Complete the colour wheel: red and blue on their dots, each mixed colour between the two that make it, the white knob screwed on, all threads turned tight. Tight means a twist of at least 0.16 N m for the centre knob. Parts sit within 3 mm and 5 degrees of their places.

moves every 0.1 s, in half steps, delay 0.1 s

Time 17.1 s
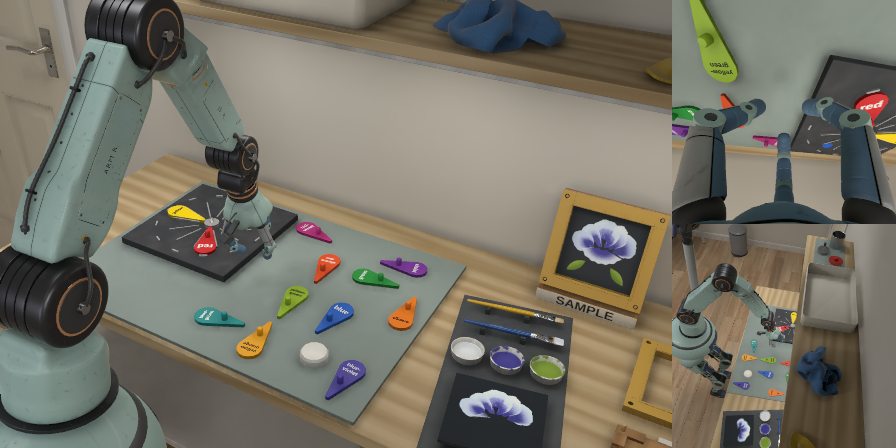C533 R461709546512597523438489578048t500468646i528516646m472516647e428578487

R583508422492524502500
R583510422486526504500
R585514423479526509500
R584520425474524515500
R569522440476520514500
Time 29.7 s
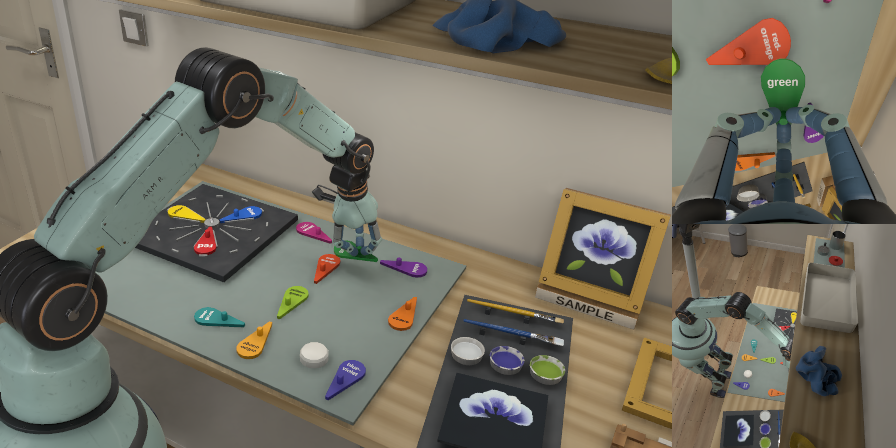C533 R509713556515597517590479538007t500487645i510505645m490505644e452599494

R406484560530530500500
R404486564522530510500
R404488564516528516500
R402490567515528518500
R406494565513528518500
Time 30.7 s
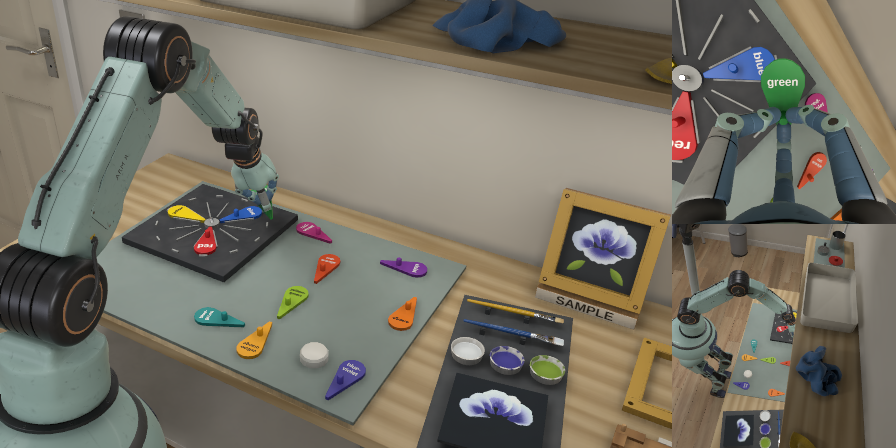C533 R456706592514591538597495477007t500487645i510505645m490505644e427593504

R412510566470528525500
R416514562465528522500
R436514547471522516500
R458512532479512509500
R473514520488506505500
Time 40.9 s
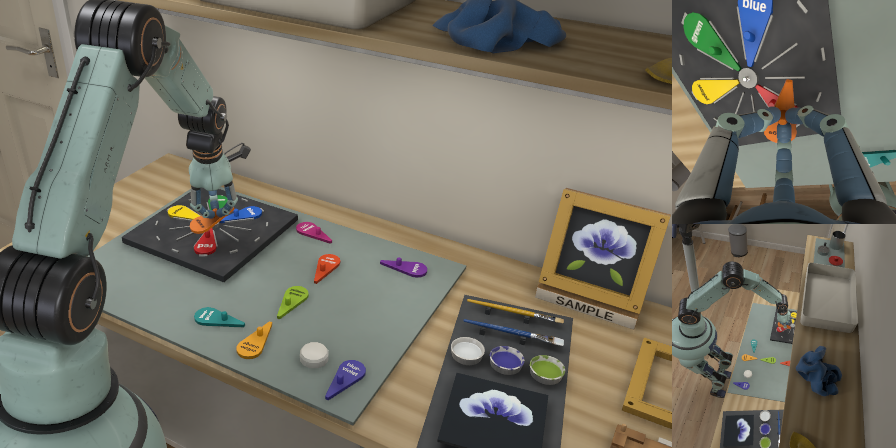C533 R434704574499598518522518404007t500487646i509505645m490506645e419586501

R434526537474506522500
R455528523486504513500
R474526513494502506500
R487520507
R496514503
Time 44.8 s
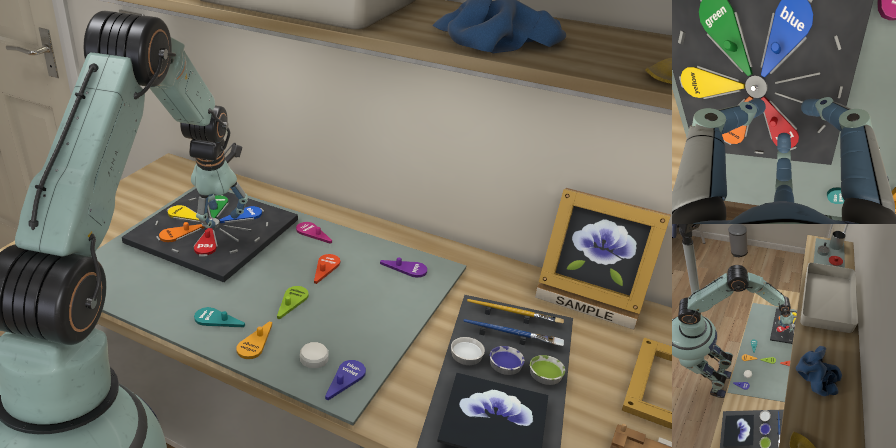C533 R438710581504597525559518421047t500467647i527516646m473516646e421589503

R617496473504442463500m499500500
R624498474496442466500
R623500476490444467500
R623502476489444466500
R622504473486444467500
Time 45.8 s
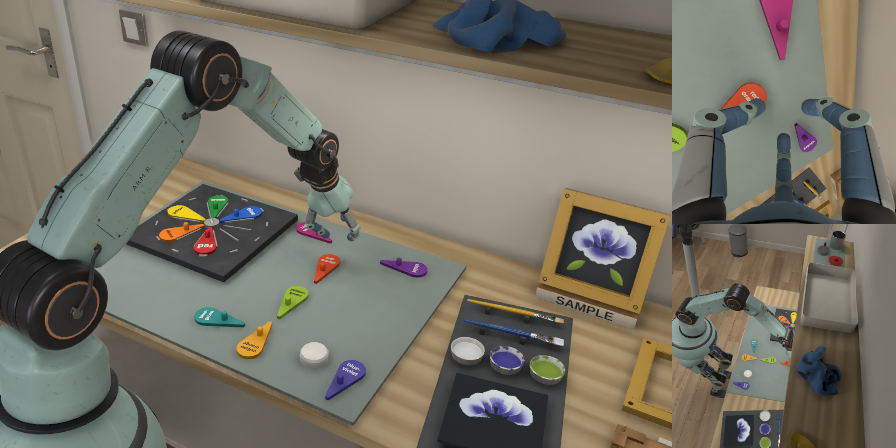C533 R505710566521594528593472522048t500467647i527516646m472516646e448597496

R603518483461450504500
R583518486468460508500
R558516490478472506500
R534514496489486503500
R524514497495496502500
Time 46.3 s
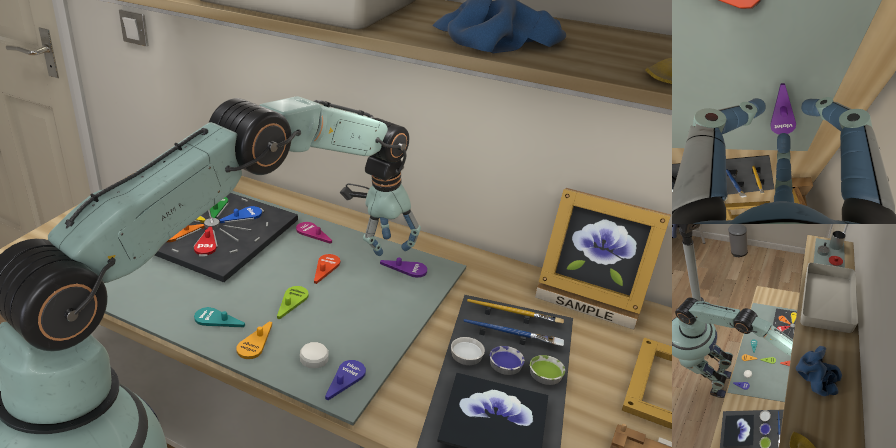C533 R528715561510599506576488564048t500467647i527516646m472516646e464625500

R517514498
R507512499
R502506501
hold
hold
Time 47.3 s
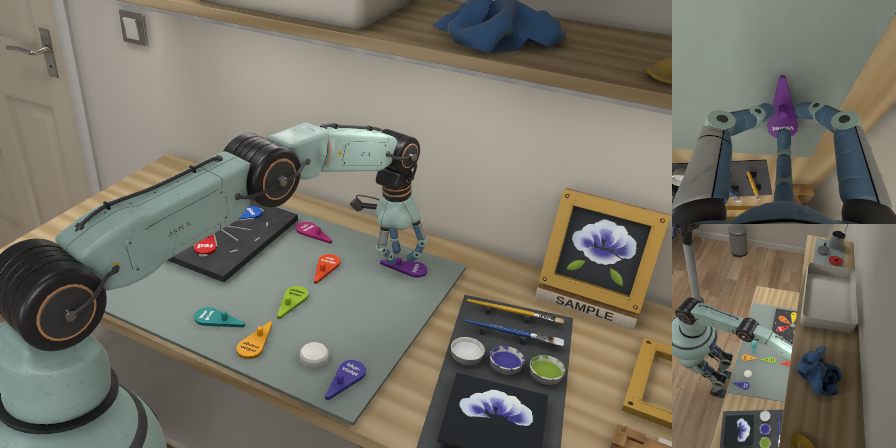C533 R534723560509600501575492565027t500480646i519511646m480512646e467639501

R500510500t500502499i495497498m505497498
Rt500503500i496498500m504498500
R500504500t500501500i497498499m503499499
Rt500504499i494496497m506497497
Rt500507497i490494494m509495495
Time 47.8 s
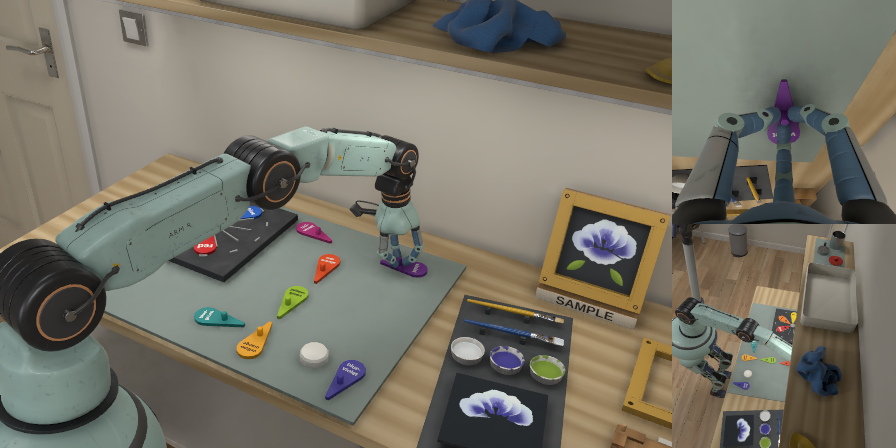C533 R534725560510599502576491564011t500487646i512507646m488507646e467640501

hold
R502502501
hold
hold
R500488500
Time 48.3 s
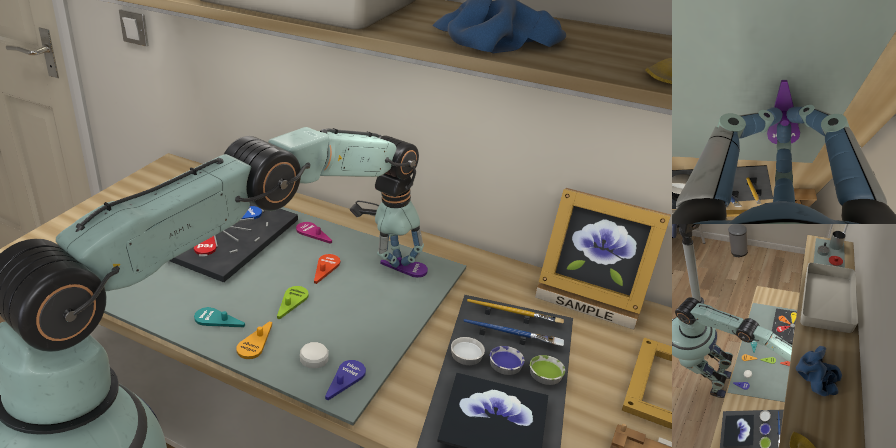C533 R534725560510599502576491564007t500489645i511506645m490506645e467640501

R497472501
R486466504504500497500
R474470506510500494500
R456470510518502487500
R439472512525504484500
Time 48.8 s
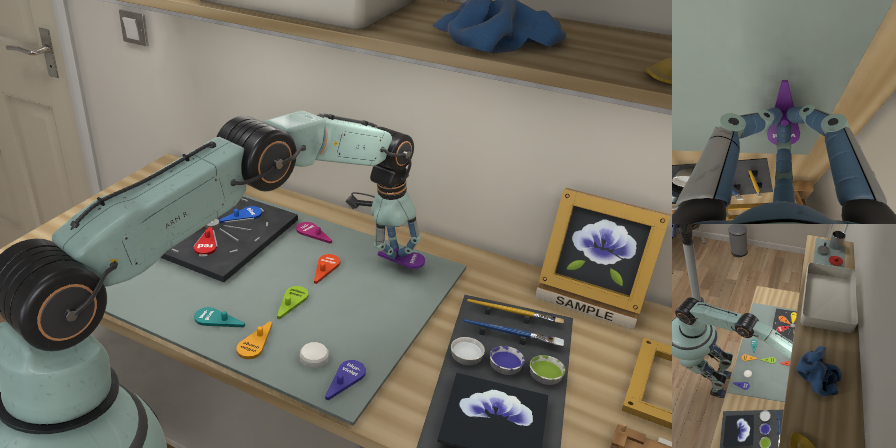C533 R532720561512599504576489564007t500489645i511506645m490506645e464628500

R416472516532502483500
R398474520535502485500
R393478521529504493500
R393482526520504502500
R391486529510504507500
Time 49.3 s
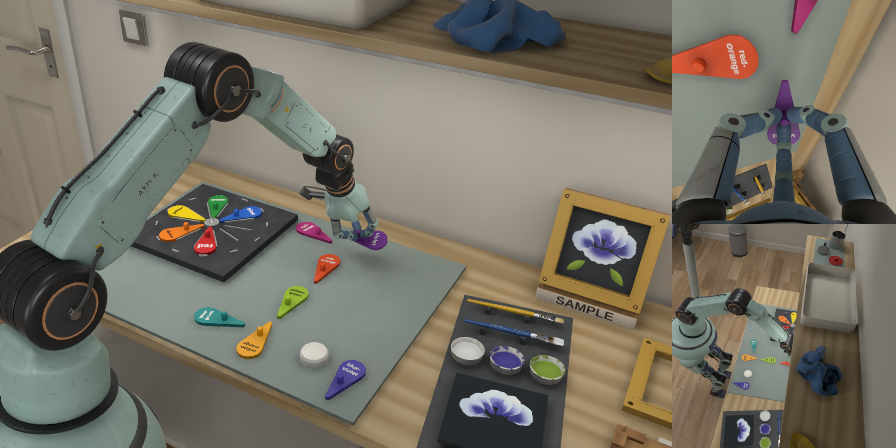C533 R508711567526591531574460554007t500489645i511506645m490506645e449598496

R392488528504504509500
R392490528503502511500
R391490529500502512500
R390494531495504513500
R390498531486504513500
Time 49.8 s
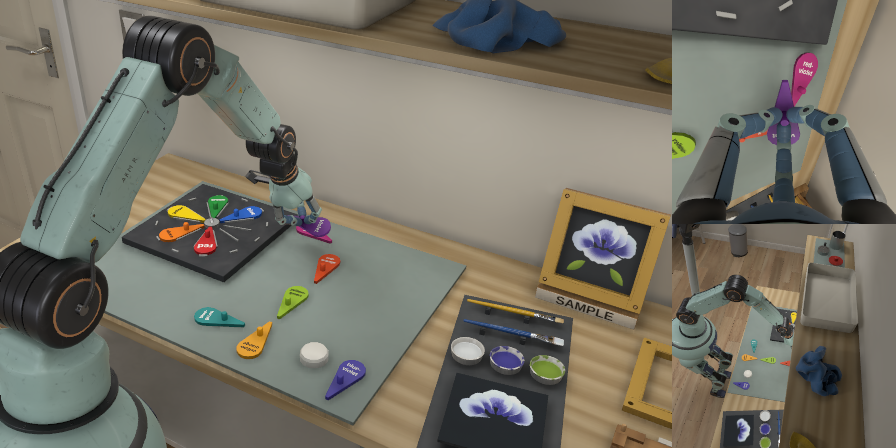C533 R478708575520591536579463549007t500489645i511506645m490506645e435590497

R391502534472506510500
R396506532460508506500
R414510528460508503500
R433514523465506501500
R454518514475504500500
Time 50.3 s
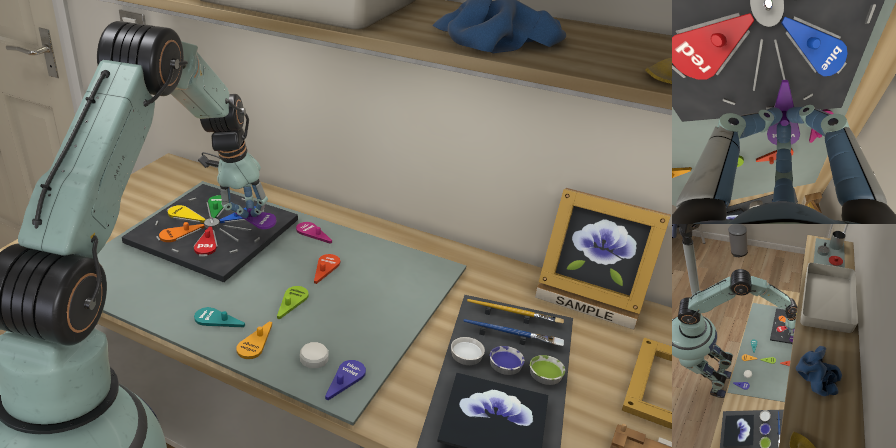C533 R451709583515598513584480551007t500489645i511506645m490506645e423596508

R470520509487502500500
R484516505
R495510502
R497506501500500500500
Rt500507497i492494496m507497497
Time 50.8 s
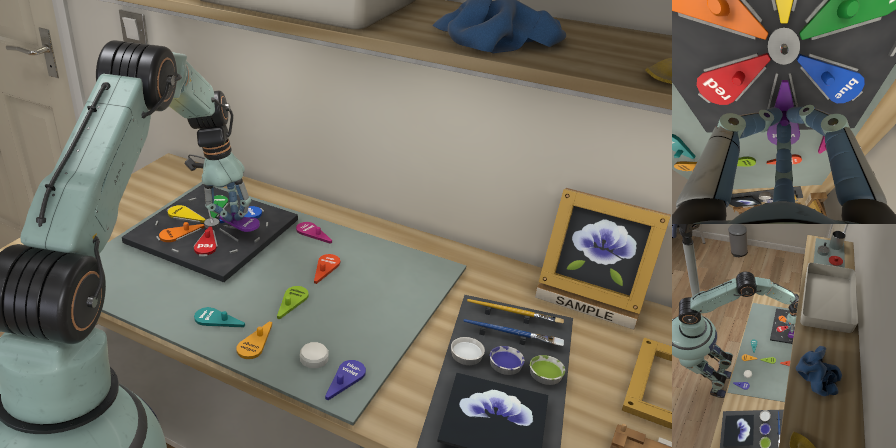C533 R441713585516599496585488551007t500489645i511506645m490506645e419605514

hold
hold
hold
R503514499499498502500
R504524500495498504500
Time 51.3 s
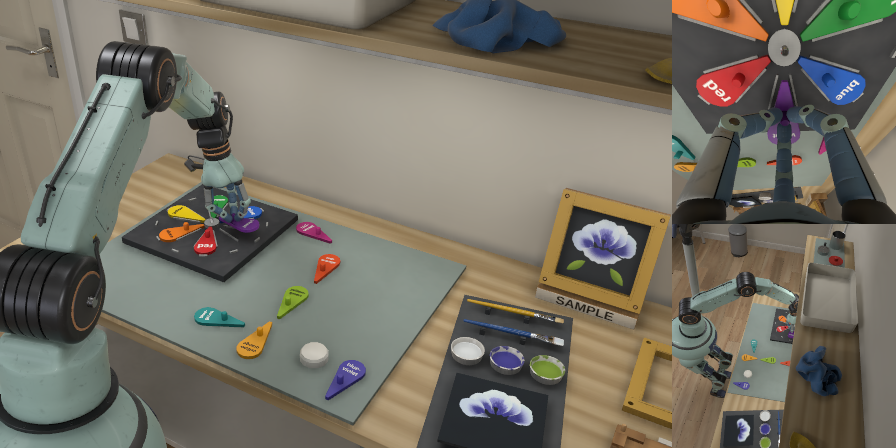C533 R441713585516599496585488551007t500489645i511506646m490506645e419605515

R504526500
R503522499
R500516500499500502500
R499510502
R495506504501500503500
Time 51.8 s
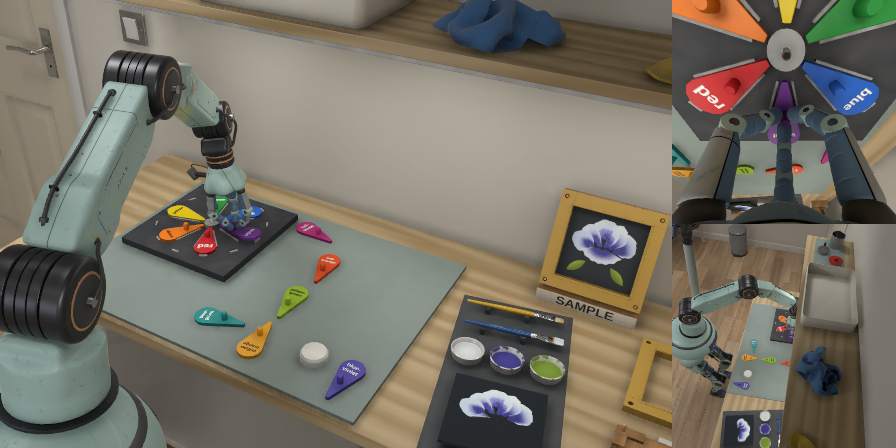C533 R442719585513599494585492552007t500489645i511506646m490506645e420610517

R490504506503500504500
R492504502503500504500
R497506501504500505500
R502506501504500505500
R503504499503500504500
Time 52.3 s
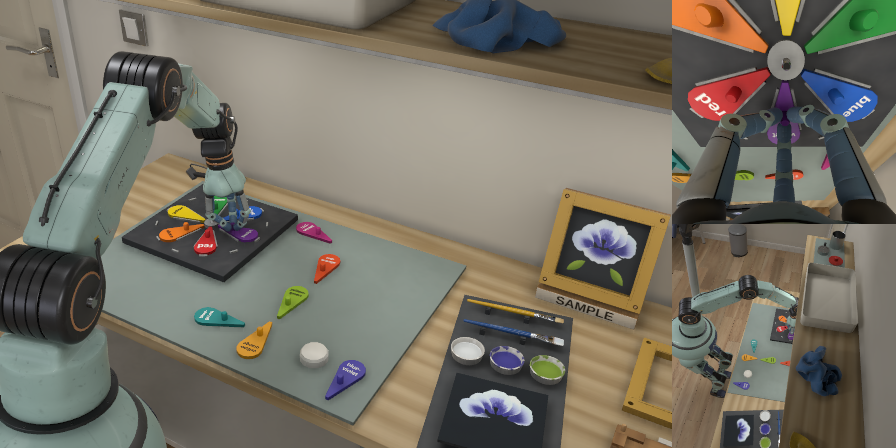C533 R440720586510599496585493552007t500489645i510506646m490506646e420610517

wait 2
R500502500t500505497i494496496m506497497
Rt500502499i498498499m502499499
R500498500t500499500i501500500m499501500
R500494500t500497500i503502500m497502500
R500484500t500495500i504502500m496503500
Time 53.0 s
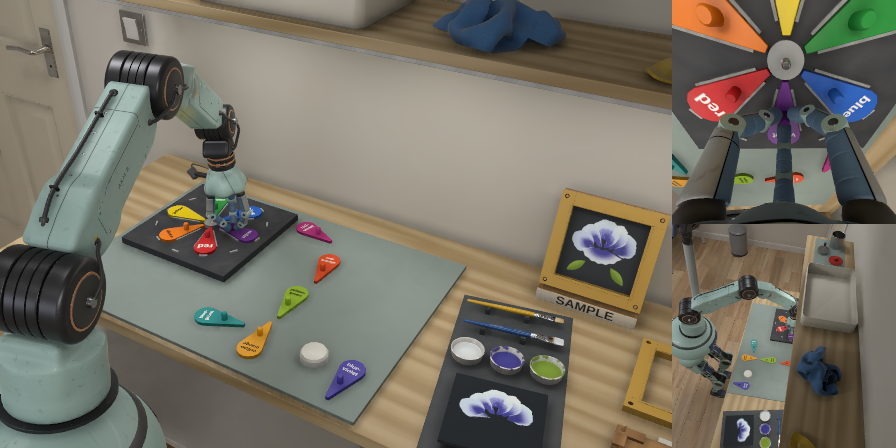C533 R440720586508600497585494552009t500488646i511507646m489507646e421609516

R502472496t500482500i515509500m485508500
R509464484511510501500t500482501i515508501m485508501
R518464467522524501500
R529470447533538502500
R537476431541548504500
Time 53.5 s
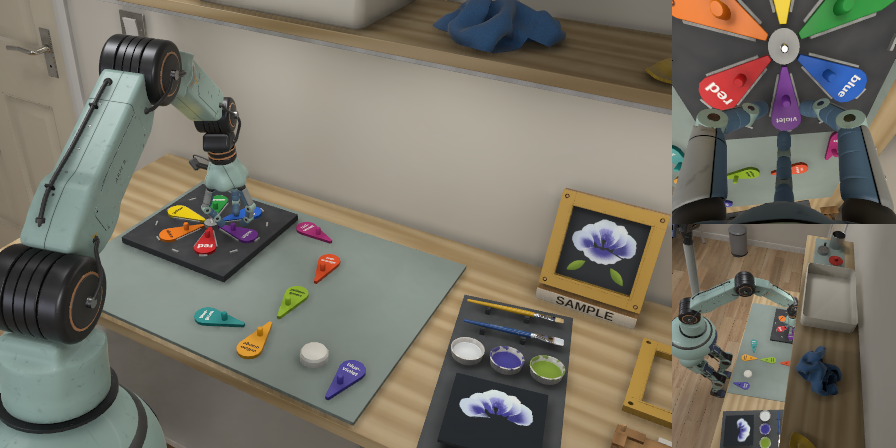C533 R442713583508600505590490543044t500470646i526515647m475515646e422599510

R544482419536556506500t500499500
R550490409524562511500
R550498409513564514500
R553500406503564515500
R553506406497564514500
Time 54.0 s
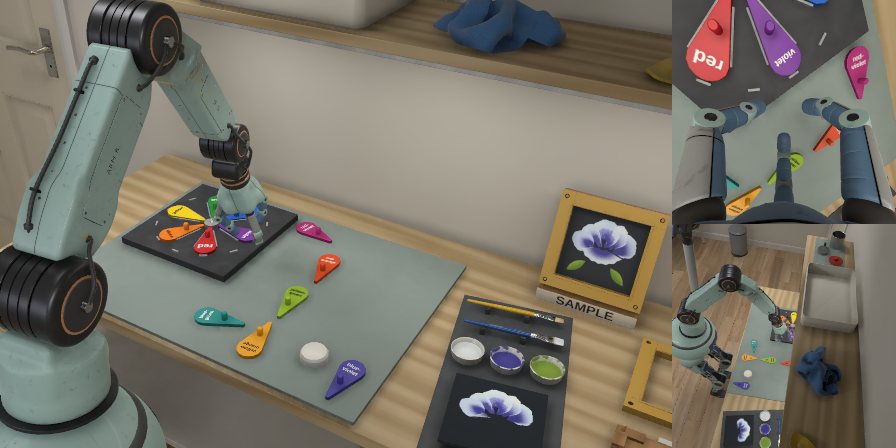C533 R453709563511596527599490494048t500468646i528516647m473516646e427581492

R553510411494564515500
R553516411487562520500
R552520412480560523500
R544524431480550523500
R533526447485538519500
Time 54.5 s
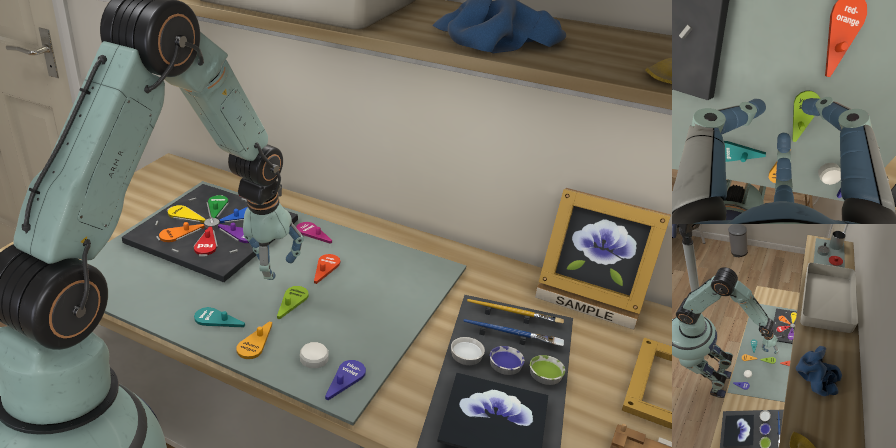C533 R469712535507599513574503433048t500468646i528516647m473516646e435579485

R522526464492524511500
R514524478497510505500
R507518490499502502500
R502512496
hold
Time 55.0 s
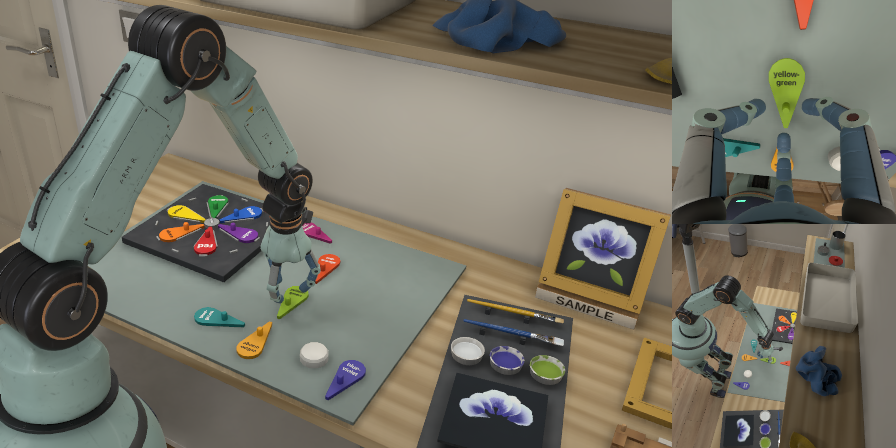C533 R475718526498600505559505419048t500468646i528516647m473516646e443583486

R500502500
hold
hold
R500512500t500511500i489494500m510494500
R501522498500502500500t500512500
R501524498t500512500i489494500m510494500
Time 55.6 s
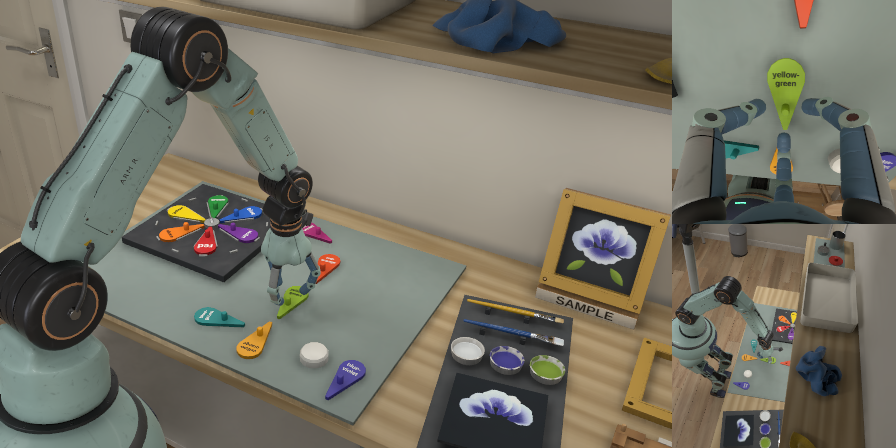C533 R475720526498600505559505420044t500470647i526515647m474515647e443585487

R501522498t500512500i489494499m511494500
R500516500t500502499i496498498m503498499
R500508500t500505497i491495496m508496496
R500504500t500501500i499499500m502499500
Rt500505500i496498499m505497499
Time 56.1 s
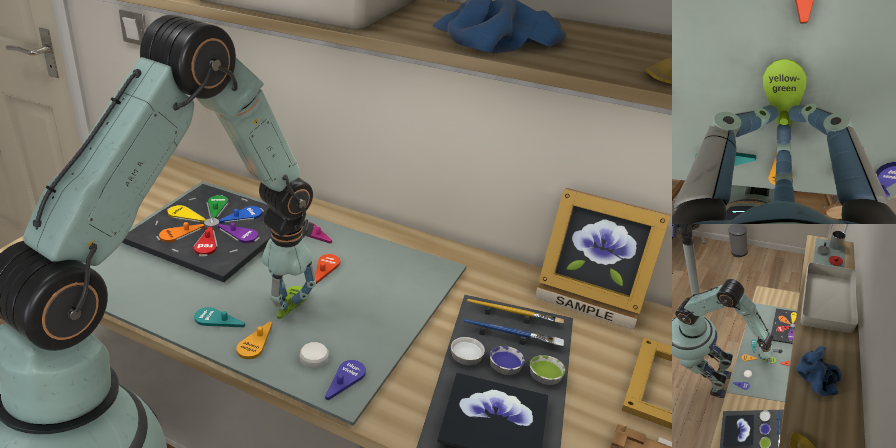C533 R475725525498600505558505419015t500484646i513508646m486508646e445588489

Rt500507498i494496497m507496497
Ri492496496m508495496
hold
hold
R500486500m507495496
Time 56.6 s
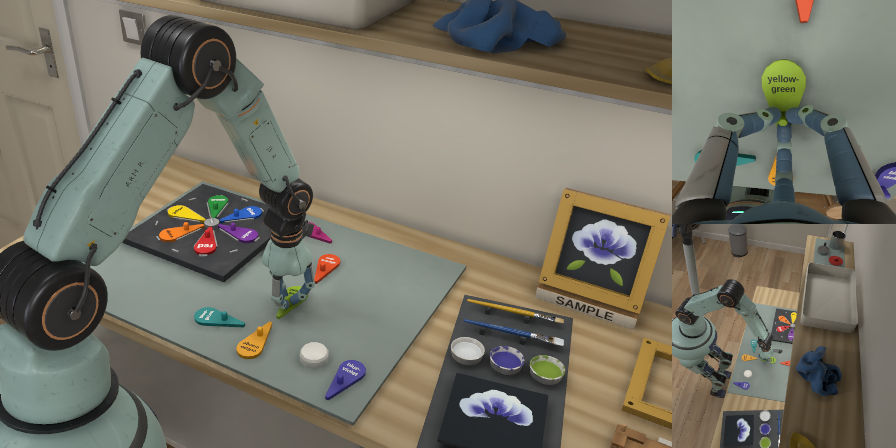C533 R475725525498600505559505419007t500487645i510506645m490506645e445588489

R498470504t500506497i493496496
R485458519502494496500
R472452539506484494500
R455456562511476488500
R443462580517470482500
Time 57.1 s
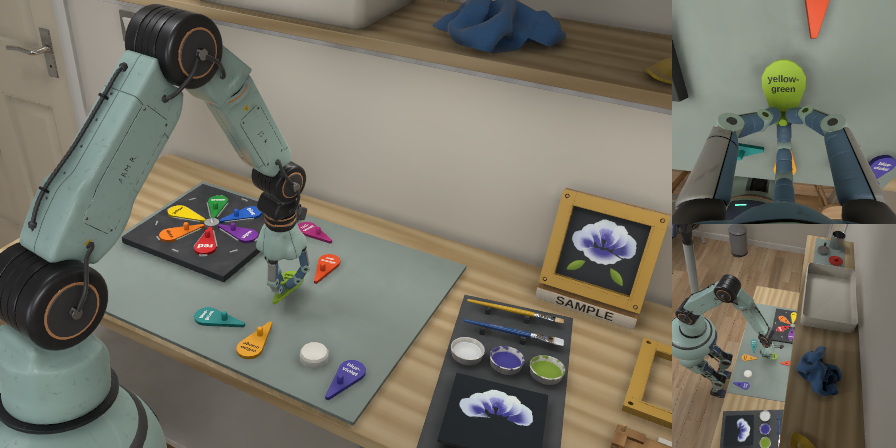C533 R472717530501600507563505423007t500487645i509506645m490506645e440582486

R435470590520466479500
R436474593521468482500
R435480594516468488500
R437484595511468492500
R437490595508468493500
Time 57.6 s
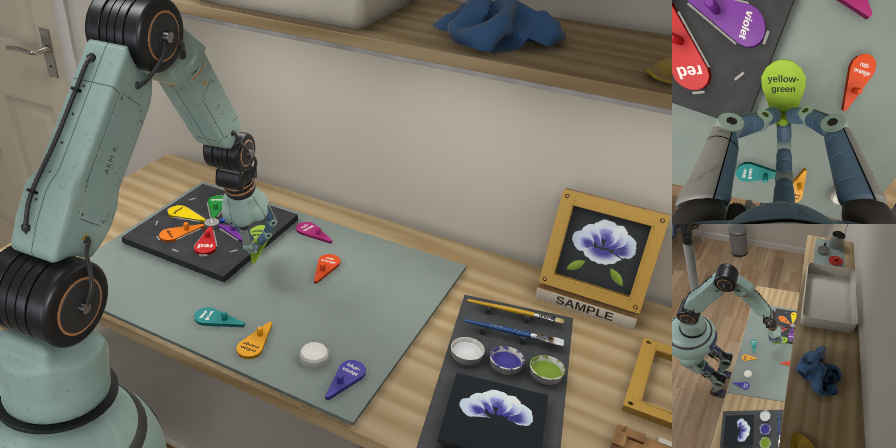C533 R455708555512596525584504446007t500487645i509506645m490506645e427579490

R436492593508468493500
R435494594508468493500
R434496596505468496500
R436500597496468500500
R438504596486468504500
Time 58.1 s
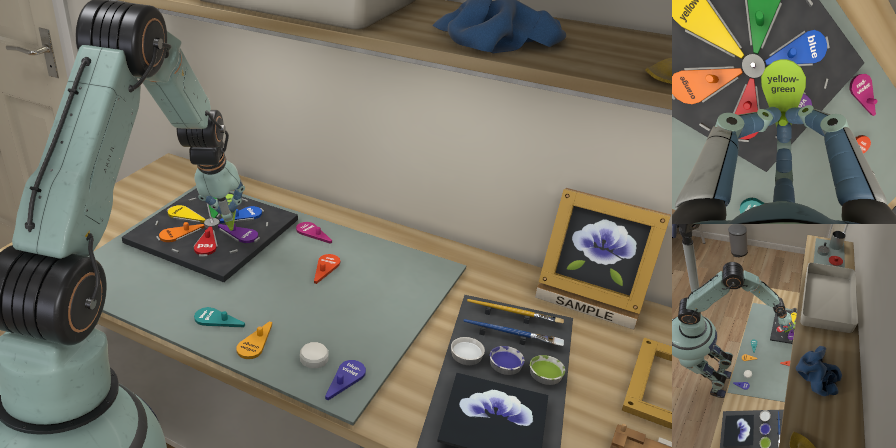C533 R437706582509594534597500474007t500487645i509506645m490506645e420586500

R442510594476470510500
R449514586470472513500
R461514568473476512500
R472512546481484510500
R482512529490492506500
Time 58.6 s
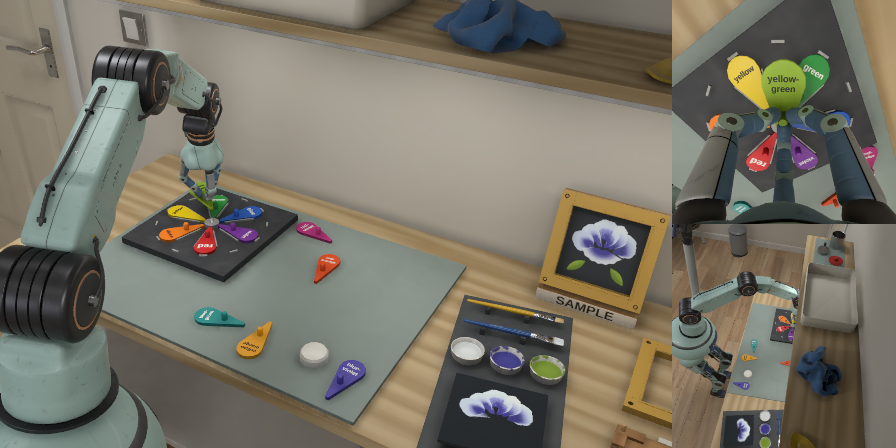C533 R423709603495599515600505498007t500487645i509506645m490506645e416610518

R489514519496498503500
R494514511499500502500
R497512505
hold
R502502501
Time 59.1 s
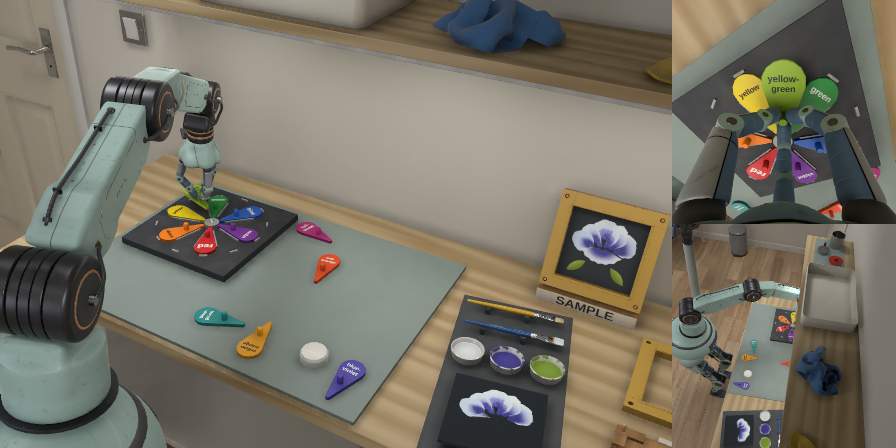C533 R419713609490599506600509504007t500487645i509506645m490506645e415622523

hold
R500500500
hold
hold
R498512499501502498500
R498524499502506496500
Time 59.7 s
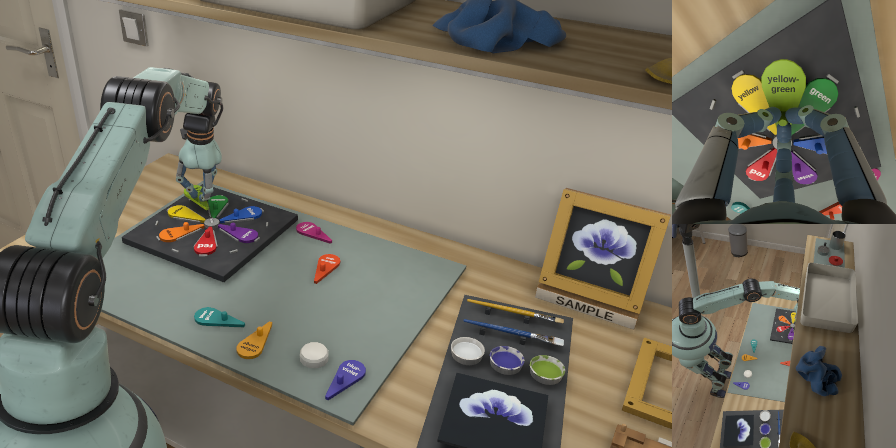C533 R419714609490599507600509503007t500487645i509506645m490506645e415622523

R496526498
R498522499499502497500
R500514500
R500510500
R503504495498500499500
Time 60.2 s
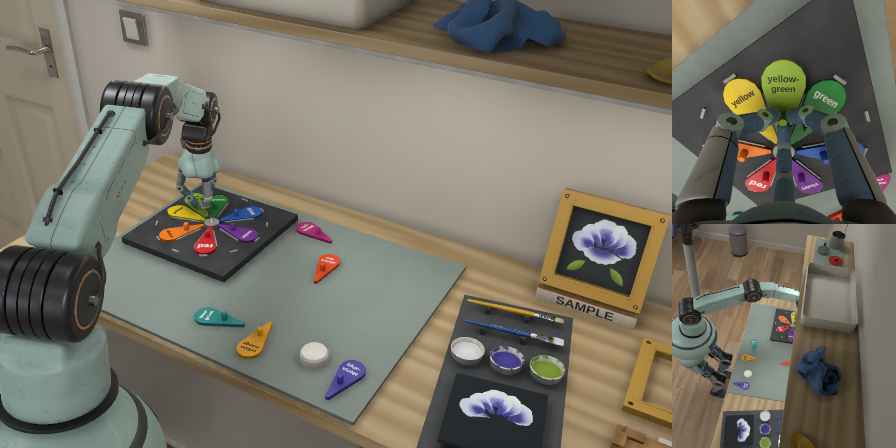C533 R419719609493600507600507500007t500487645i509506645m490506645e414624524

R506502489
R504502493496500498500
R501504498493500496500
hold
R499502502496500498500
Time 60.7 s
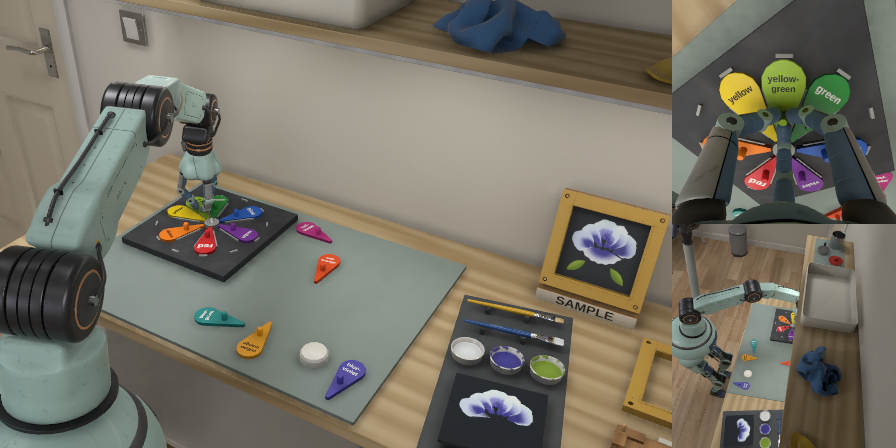C533 R420720607495600504600505500007t500487645i509506645m490506645e414626524

hold
hold
hold
Rt500503499i497498499m504497498
R500498500t500499500i499500500m501500500
R500496500t500498500i502501500m498501500
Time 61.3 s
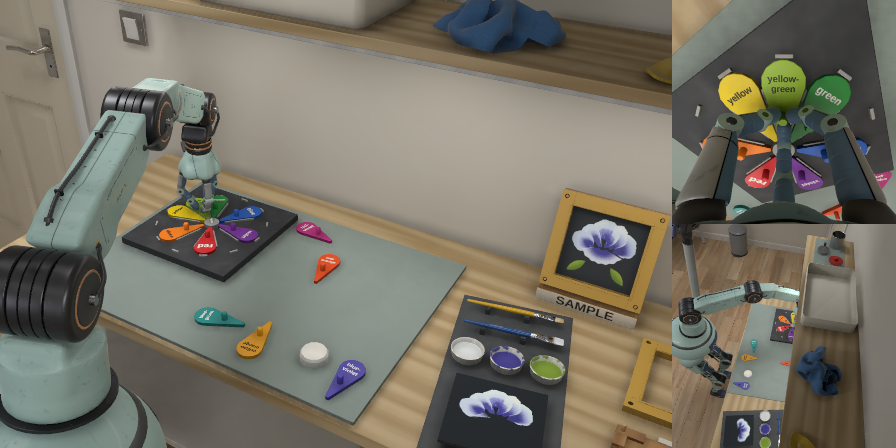C533 R420721607496600502600504500007t500487645i510506645m490506645e414627524

R500492500t500496500i503502500m496502500
R501482498t500489500i510506500m490506500
R500470496501500498500t500483501i516509501m484509501
R503468486506498497500
R507472470514494496500
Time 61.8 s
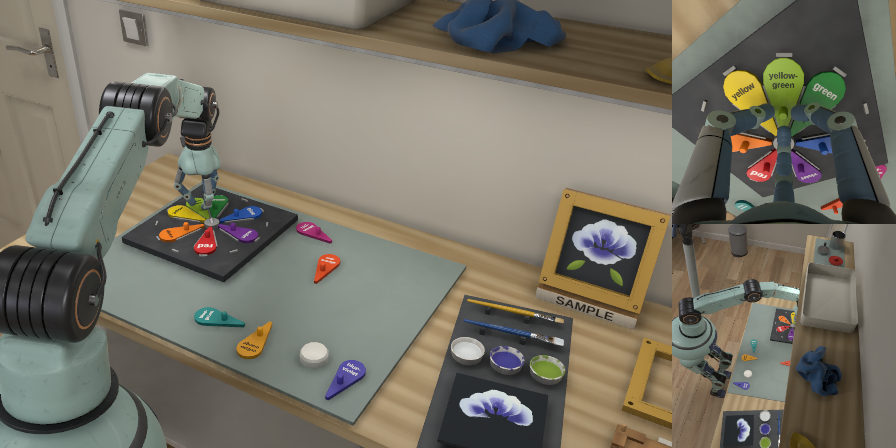C533 R420717607496600503600504500029t500476646i518511645m481511646e413624524

R513476450522488494500
R518478433529484488500
R521482411529480484500i501501500
R524488397525478484500
R527492387514476487500
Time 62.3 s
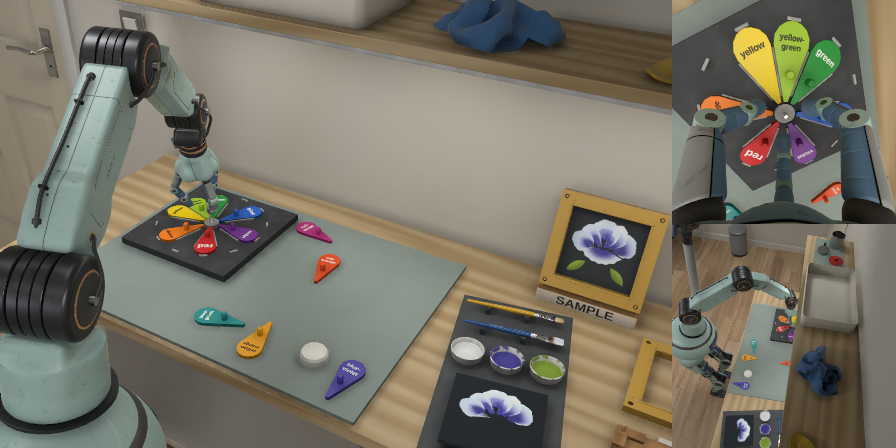C533 R424710593503597524599494512047t500468647i527516646m473516646e415595509

R528498386500476488500
R530500386490476490500
R530502391486478492500
R530506391483478493500
R530508391482476495500
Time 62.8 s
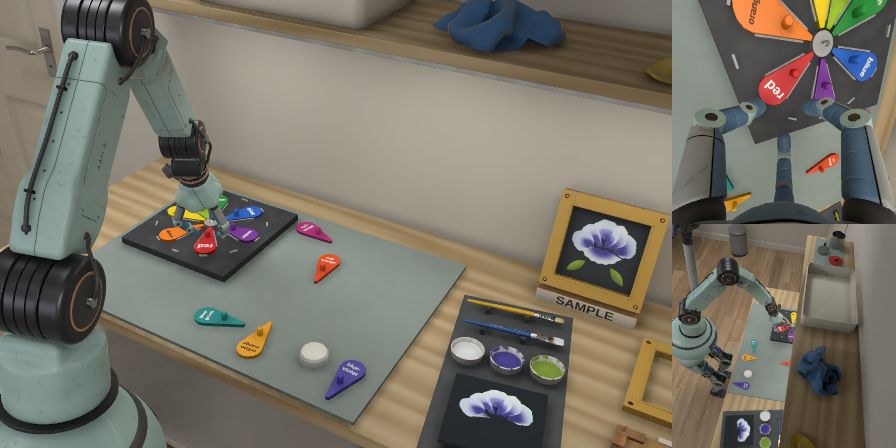C533 R432708562507596528592483534048t500468647i528516646m472516646e418579492

R530510391479476497500
R531514389476476498500
R529518393473478499500
R530522395470478500500
R525524413477480501500
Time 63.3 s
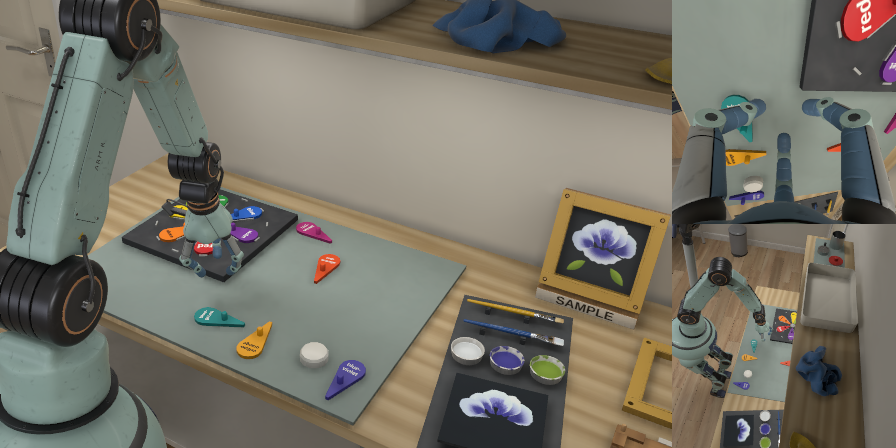C533 R440711532505599511582490557048t500468647i528516646m472516646e422573484

R518524434485484499500
R513524455492492498500
R509522471
R504518484496500498500
R501512494
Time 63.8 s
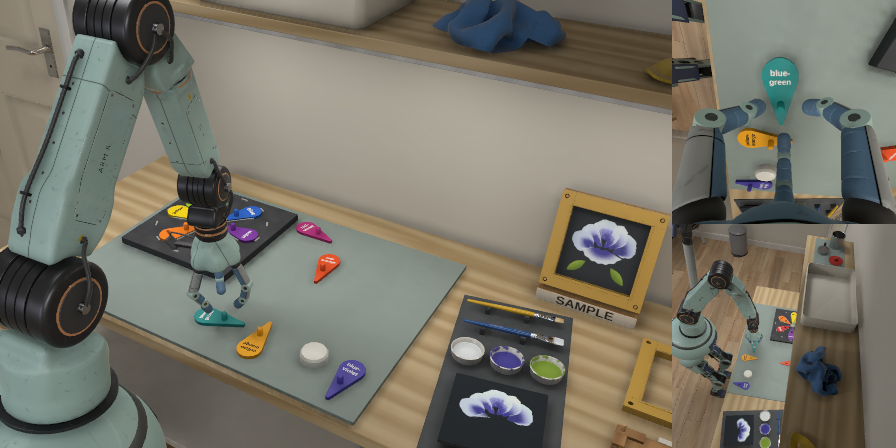C533 R444717514505600500574497567048t500468647i528516646m472516646e426574484

R500506500
hold
hold
R503510499t500506500i496497500m505497500
R503520499t500512500i491494500m510494500
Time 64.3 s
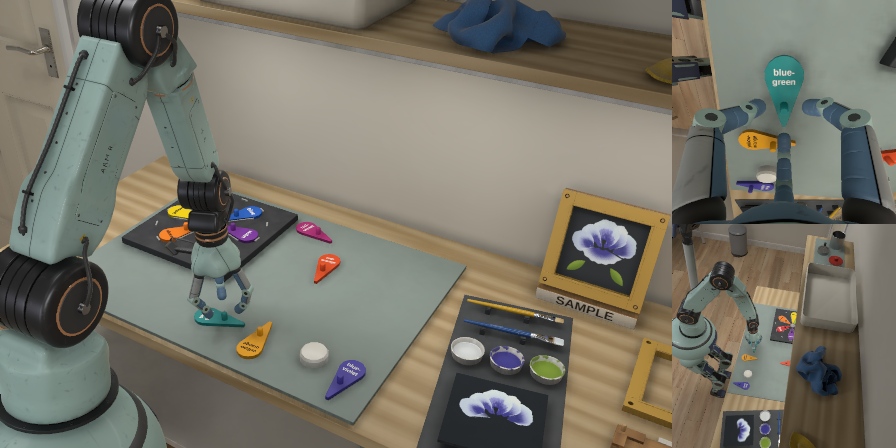C533 R445719514506600498574497567048t500468647i528516646m472516646e427576485

R502524501501502503500t500512500i491494500m510494500
R500522500t500512500i490495500m510494500
R500516500t500510500i490495500m510494500
R500508500t500505500i491495500m504497500
R500504500t500504500i496498500m505497500
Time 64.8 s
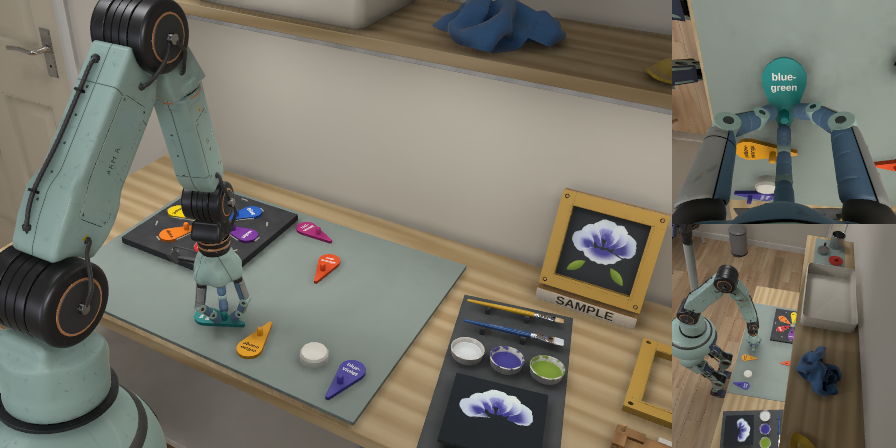C533 R445725514504600499575498566018t500484647i516509646m485509647e430579489

Rt500502499m502499499
Rt500505498i496498497m506497497
Rt500507496i492495495m509495495
Rt500508496i491494494m510494494
Rm509495495
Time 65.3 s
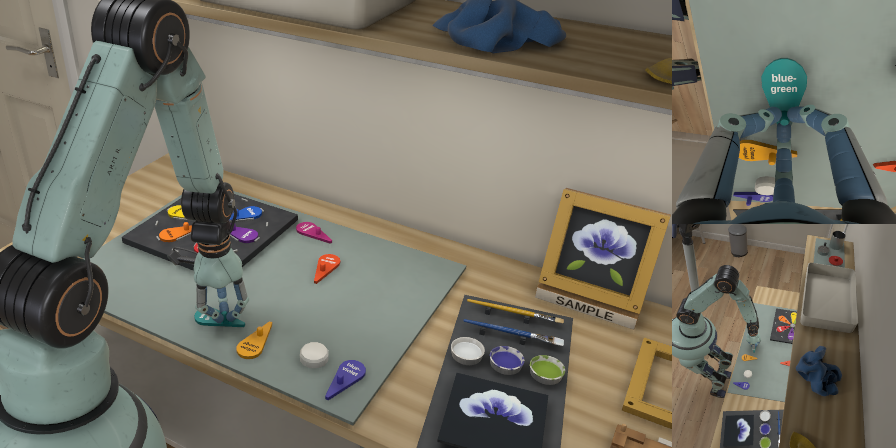C533 R445725514504600499575498567008t500488646i511507646m490506646e430580489

R500498500
R500486500
R500470504500502500500i492495496
R497454521503512499500
R495446543506526501500
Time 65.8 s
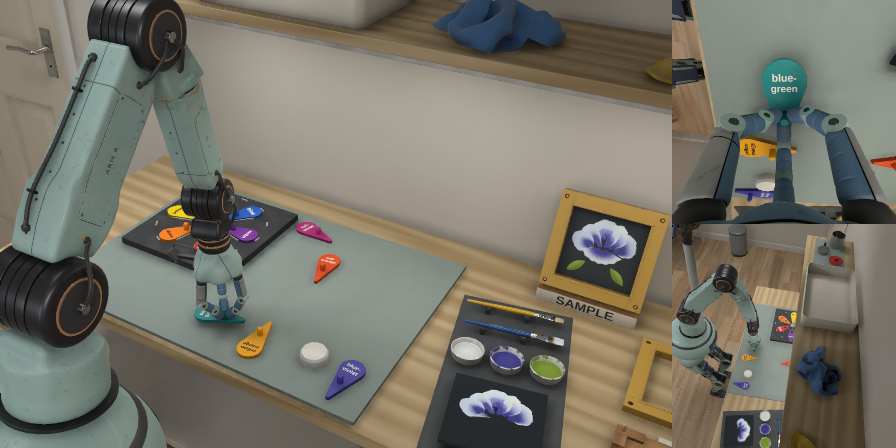C533 R445722514504600499575498566007t500489646i511507645m490506645e429577487

R492448573515546501500
R490456597525560500500
R488464610531564501500
R487472616532564504500
R487480616529564509500
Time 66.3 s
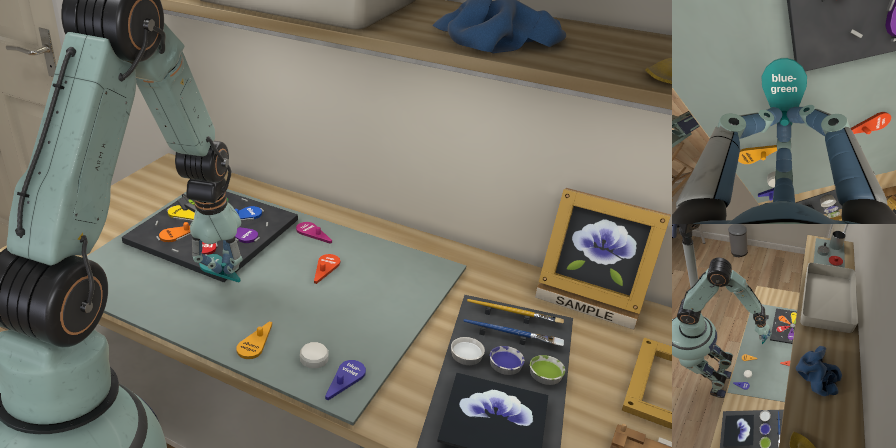C533 R443709536507599514596490526007t500489646i511507645m491506645e422573483

R488486614526562512500
R489490617522562514500
R488494619520560518500
R489498621516560520500
R489502621509560521500
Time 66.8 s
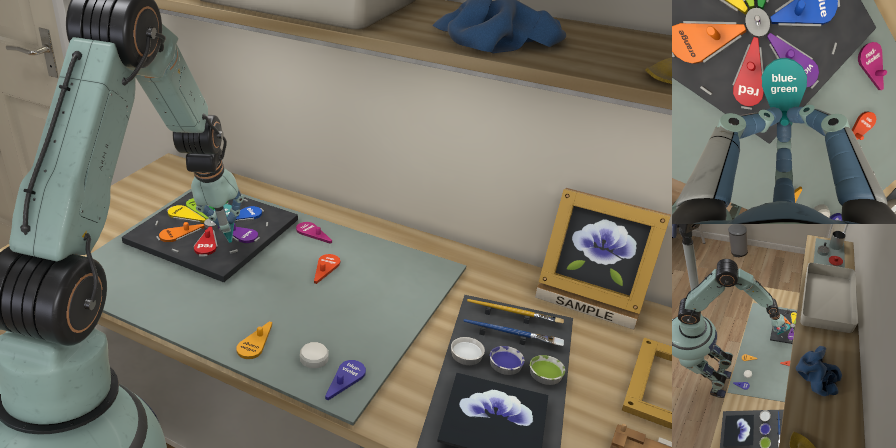C533 R440705568509595530594501466007t500489646i511507645m491506645e420580493

R490508620495558522500
R491512613480556523500
R492514594474548518500
R493514576473538512500
R496514553477526508500
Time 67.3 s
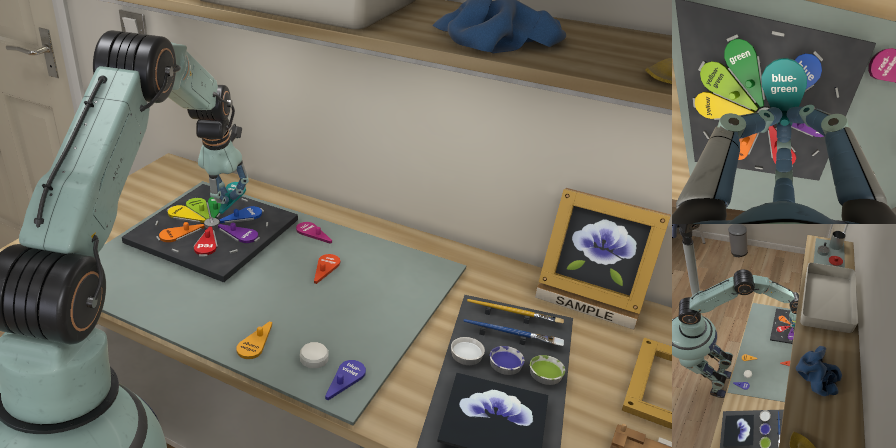C533 R437707598505599516562509422007t500489646i511507645m491506645e420603513

R498514538484518505500
R499512527492510502500
R499514518496502503500
R499514511
R499512506500500500500
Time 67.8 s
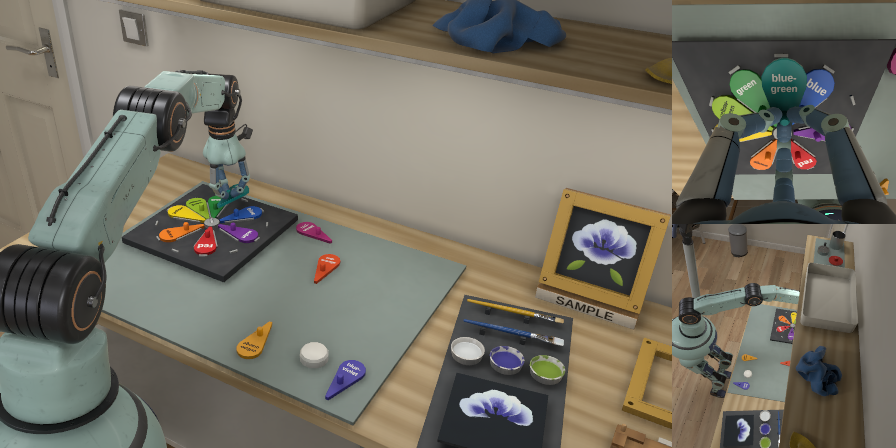C533 R436712608501600501549500413007t500489646i511507645m491506645e419628524

hold
hold
R502500501
hold
hold
